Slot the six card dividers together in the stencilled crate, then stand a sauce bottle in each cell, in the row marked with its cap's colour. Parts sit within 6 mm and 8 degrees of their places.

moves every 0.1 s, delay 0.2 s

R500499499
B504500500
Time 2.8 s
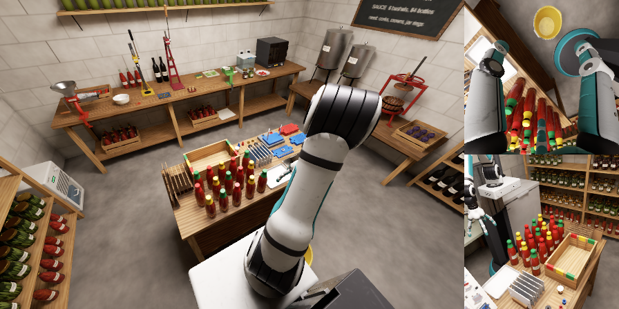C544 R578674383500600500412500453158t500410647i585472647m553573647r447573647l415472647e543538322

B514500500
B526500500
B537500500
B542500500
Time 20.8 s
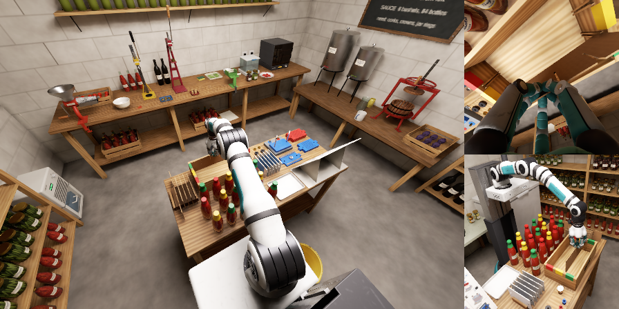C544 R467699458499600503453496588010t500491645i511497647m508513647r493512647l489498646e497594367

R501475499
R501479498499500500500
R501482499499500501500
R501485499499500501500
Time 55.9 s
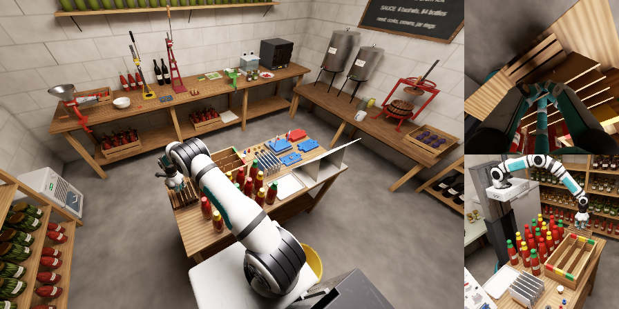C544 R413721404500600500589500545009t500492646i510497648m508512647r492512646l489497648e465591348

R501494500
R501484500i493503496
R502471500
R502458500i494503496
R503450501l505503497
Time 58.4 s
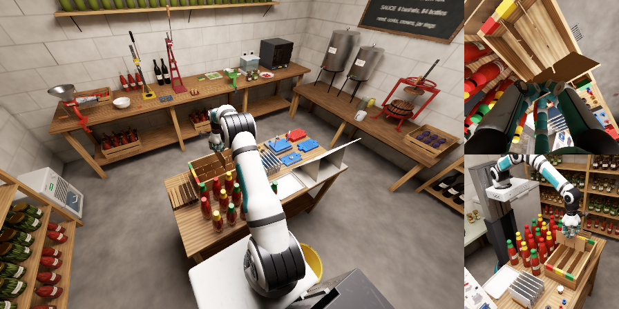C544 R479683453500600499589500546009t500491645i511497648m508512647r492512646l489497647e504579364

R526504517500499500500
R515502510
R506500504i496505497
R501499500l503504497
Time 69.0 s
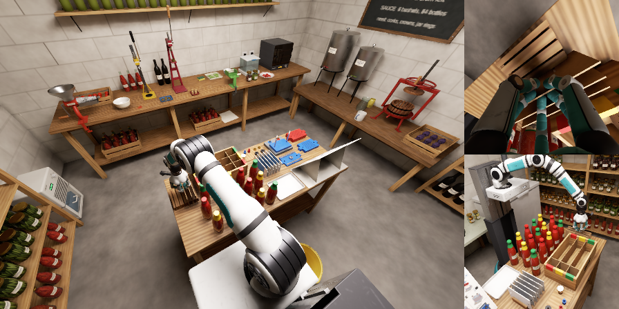C544 R418721407500600500589500545020t500482647i518494647m511514646r489515647l483494647e468589349

Rt500505500i495502500m497496500r503496500l505502500
Rt500505500
Rt500505500i495501500m497496500r503496500l505502500
Rt500505500i494502500m500500499r500499500l506502500
Rt500505500i494502499m500500499r500500499l506502499
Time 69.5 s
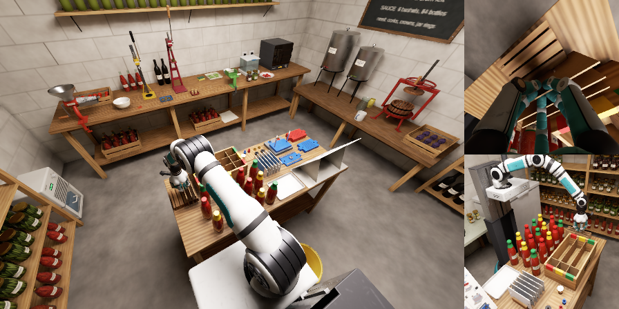C544 R418721407500600500589500545013t500486647i514495647m509512647r491512647l486495647e468589349

Rt500506500i494503499l507503499
Rt500506499i492503501l509503501
Rt500506499i491503501m500499500
Rt500504497i492502497m498496498r502496498l509502496
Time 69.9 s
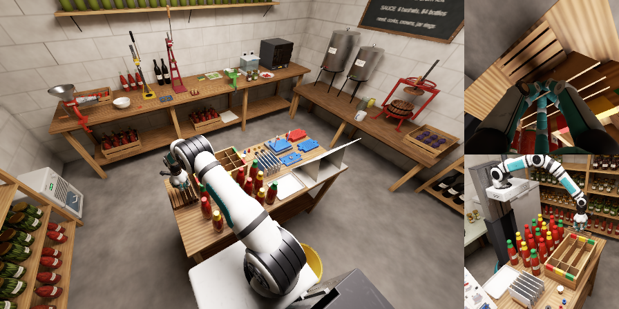C544 R418721407500600500589500545012t500490648i512497648m509513647r491513647l489497649e468589349

Rt500506496i493502492m497495497r503494497l508502492
hold
hold
Ri494502496l507502495
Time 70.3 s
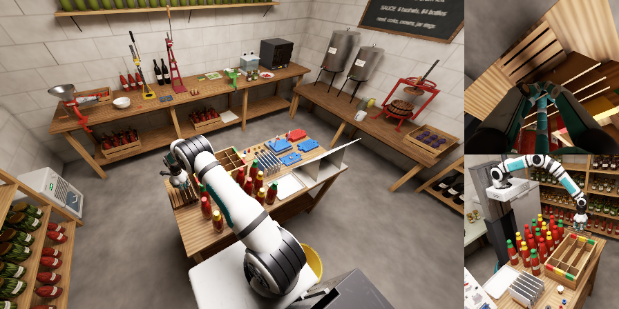C544 R418721407500600500589500545010t500491647i510498649m509513646r492513647l490498650e468589349

Rt500504497
R502497500l507502496
R502489500
R501479500t500504498l506502496
R501466500i494502496
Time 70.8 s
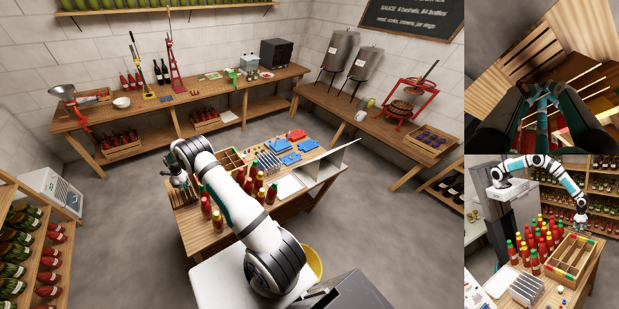C544 R418720407500600500589500545010t500492646i510498648m508513646r492513646l490498648e468588349

R502456500t500503498
R504451502i495502497l506503496
R506453505i495502497
R510463513
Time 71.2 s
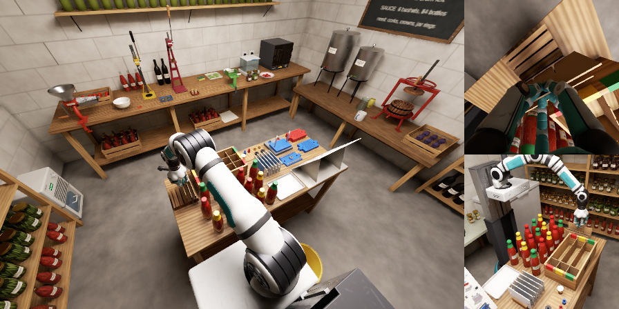C544 R418708407500600500589500545010t500492646i510498647m508513646r492513646l490498648e470580347

R516473522l505503496
R525481531
R531484536500499500500i495503497
R535489538l505503497
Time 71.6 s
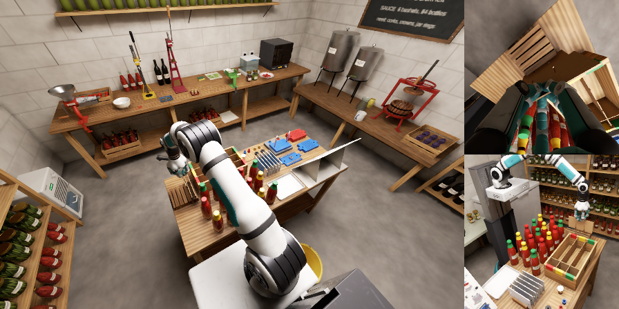C544 R422692413500600500589500545010t500491646i510498647m508513646r492513646l490498648e475572346

R537493538i496503497
R539496536t500503498
R541497534
R543497532500499500500
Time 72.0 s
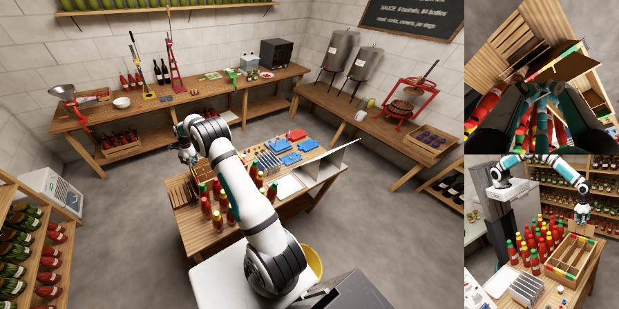C544 R436687428500600500589500545010t500492646i511498647m508513646r492513646l489498647e482574352

R544497530
R545497528
R546498526i496503497l504504497
R545498524
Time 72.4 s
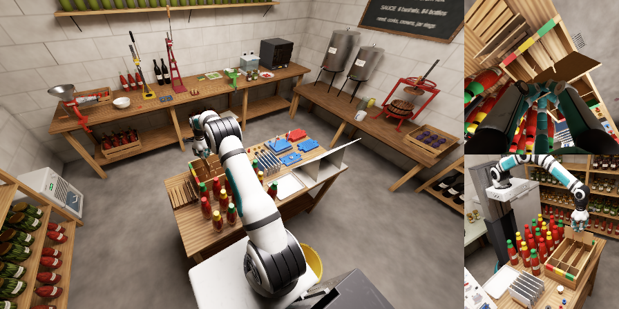C544 R453686442500600500589501546010t500491646i511498647m508513646r492513646l489498647e491578359

R543497520t500502498
R534498514
R523498509i497503497
R512498503
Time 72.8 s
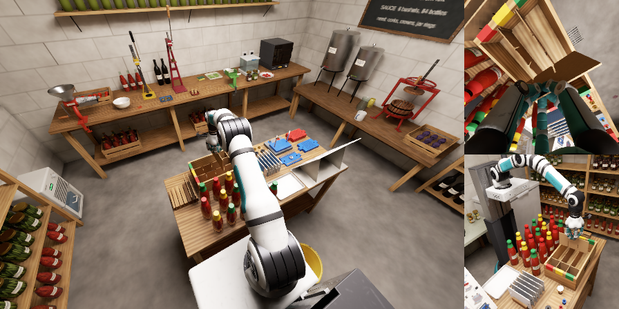C544 R474686453500600500589501546010t500491645i511498647m508513646r492513646l489498647e501582364

Ri497503498
hold
R500499499
hold
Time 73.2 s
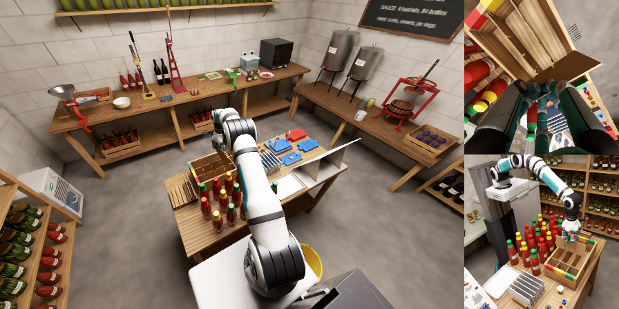C544 R478686455500600500589500546010t500491645i511498647m508513646r492513646l490498647e502582364

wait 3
Rl503504497
hold
hold
R499504501498500498500
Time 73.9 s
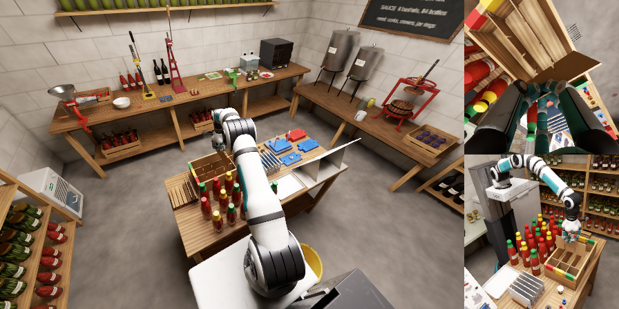C544 R478686455500600500589500546010t500491645i511498647m508513646r492513646l489498647e502582364

R498509503497500497500
R498512504496500497500i497504498
R499511503497500497500
R500511501
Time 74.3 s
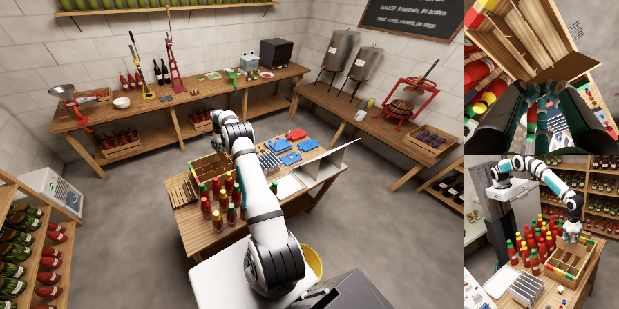C544 R477689456503600496589499546010t500491645i511498647m508513646r492513646l489498647e501589367

R500510500
R499506501l503504498
R498503502
R499502502
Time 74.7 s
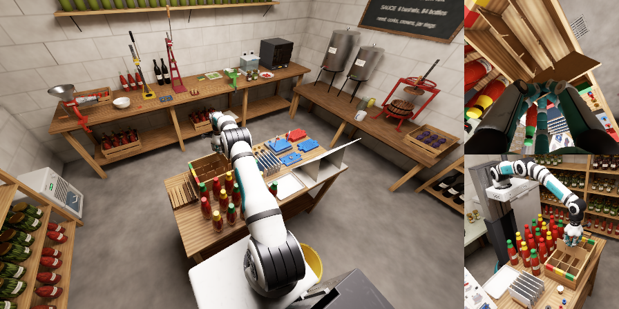C544 R477693457505600494589498546010t500491645i511498647m508513646r492513646l489498647e500594368

R501503500501500501500
R502504497502500502500t500502499
R503504495504500502500
R503507494504500502500
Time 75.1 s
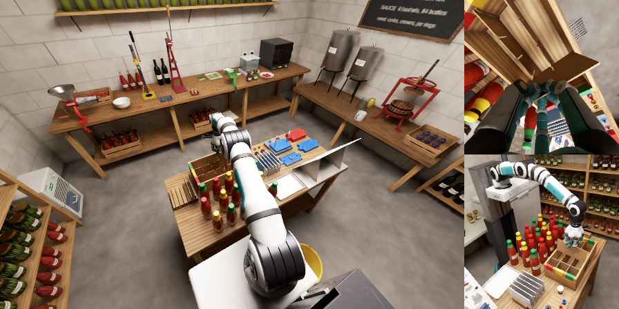C544 R477695458504600495589499546010t500491645i511498647m508513646r492513646l489498647e500597368

R503509494503500502500
R502507496502500501500
hold
R501499499
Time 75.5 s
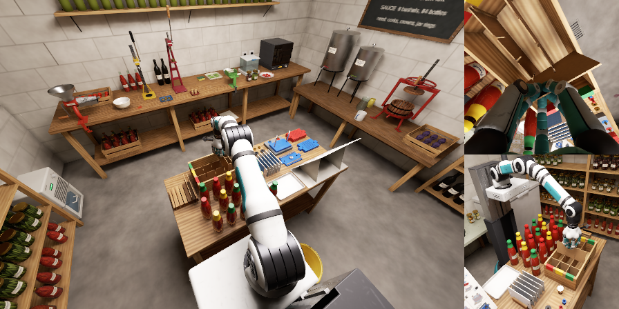C544 R478698456501600500589499546010t500491645i511498647m508513646r492513646l489498647e501591367

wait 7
R501501499
R501510499
R501522499
R500532499
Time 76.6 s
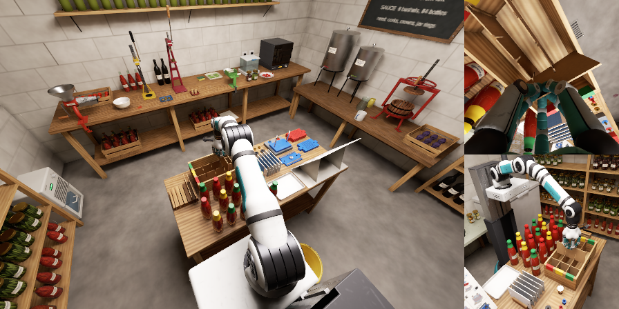C544 R478699456501600500589499546010t500491645i511498647m508513646r492513646l489498647e501591367

R500536499
R501534498i498504498
R501528499
R501519499
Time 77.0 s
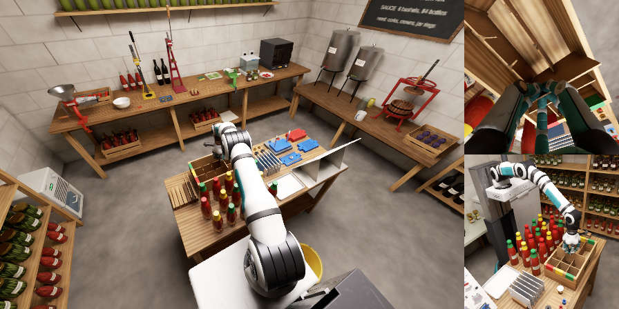C544 R478711456502600500589499546010t500491645i511498647m508513646r492513646l489498647e500599369

R501511499
R500504499
hold
hold
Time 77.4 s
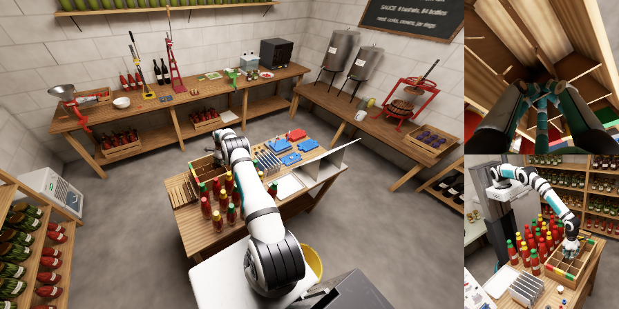C544 R478721456502600500589499546010t500491645i511498647m508513646r492513646l489498647e500607370

R501499499
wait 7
Rt500500499i499503498r502496498l501504498
Rt500494500i505501500m501499500r499499499l495502500
Rt500488500i511499500m503502500r497502500l489500500
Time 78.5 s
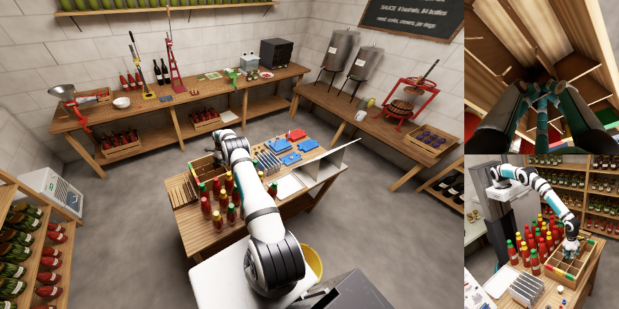C544 R478721456501600500589499546010t500491645i511498647m508513646r492513646l489498647e500607370

Rt500488501i512499501m503503500r497503500l488499501
Ri511498501m504502500r497502500l489498501
Rt500497501i509497502l491497501
R501499499i509496503m501500500l492496502
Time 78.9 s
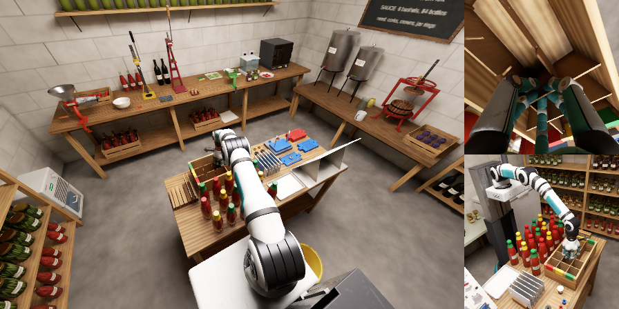C544 R478721456501600501589499546023t500479645i515497645m511515646r489515646l484497645e500607370

R501496499t500499500m500501500
R501490499t500501500i504499502m499499500r501499500l497499502
R500483499t500500499i501500501m498498499r501498499l499500501
R500474498t500504498i493502497m496494497r504494497l506502497
